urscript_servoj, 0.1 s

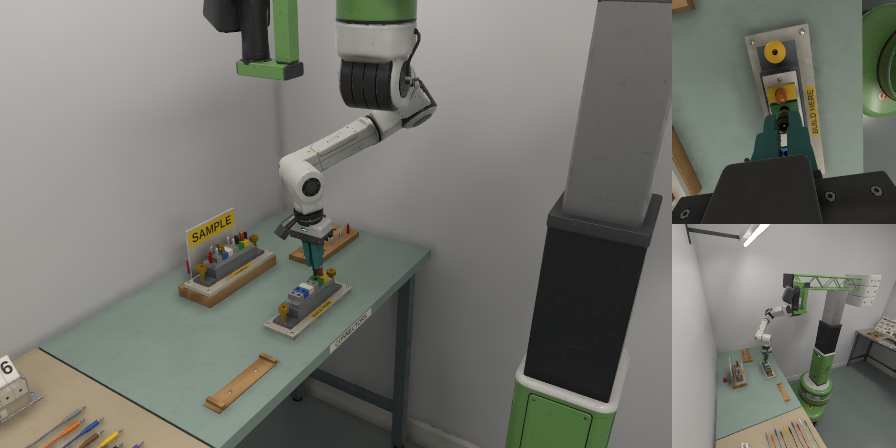R joints 82 73 -130 127 -134 78 -30, 539 -98 921, 0 -14 -99, -100 2 0, 12. Torso joints 606. Base. Camera -170 939 1614, 48 -77 -43, -85 -53 -1
servoj([1.4277, 1.2797, -2.2736, 2.2101, -2.3344, 1.3586, -0.5202])
rq_move(224)
set_torso([0.606])
set_base([0.000, 0.000, 0.0000])

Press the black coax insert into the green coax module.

servoj([1.4275, 1.2749, -2.2771, 2.2029, -2.3382, 1.3557, -0.5184])
rq_move(255)
set_base([0.000, 0.000, -0.0002])
